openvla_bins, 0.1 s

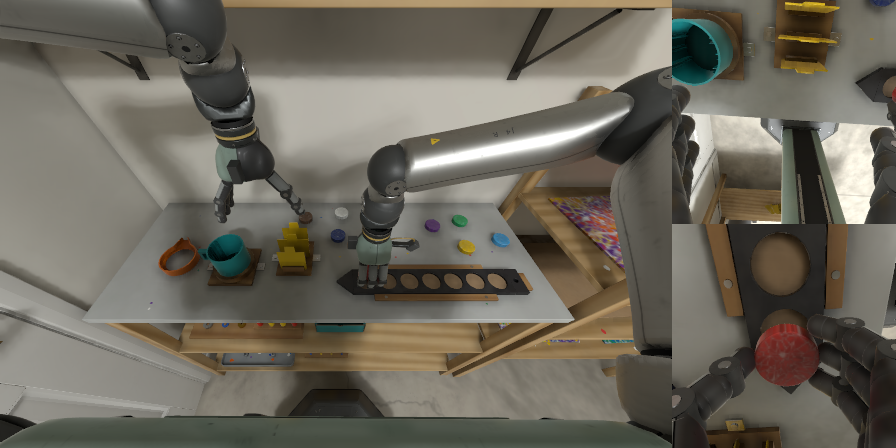R 83 120 576, 0 68 73, 0 73 -68, 43, tips 0 -29 145, 23 25 146, 0 31 147, -23 25 146. L -149 -31 451, 0 68 74, 100 0 0, 126, tips 0 76 145, 23 -74 147, 0 -74 147, -23 -74 147. Base. Camera 567, 0 -68 -74

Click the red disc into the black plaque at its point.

128 131 131 128 128 128 57 128 128 128 128 128 128 128 128 128 128 128 128 128 128 128 128 128 128 255 128 128 128 128 128 128 128 128 128 128 128 128 128 128 128
